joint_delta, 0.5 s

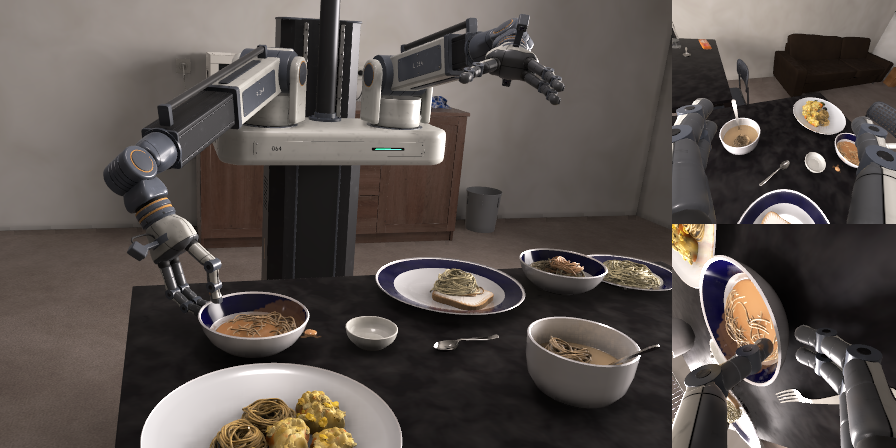R joints 30 78 219 41 -73 92, 699 -365 58, 43 47 -77, -52 -57 -64, 20, tips 0 -19 145, 12 18 146, -12 19 146. L joints 9 103 36 51 -47 43, 697 129 413, 85 -44 -29, -44 -89 9, 126, tips 0 75 145, 12 -74 147, -12 -74 147. Torso joints 634. Camera 1662 -425 483, -92 26 -29, 25 97 5

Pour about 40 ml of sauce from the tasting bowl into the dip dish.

R488480508493522500501t500499501i500500501m500500501
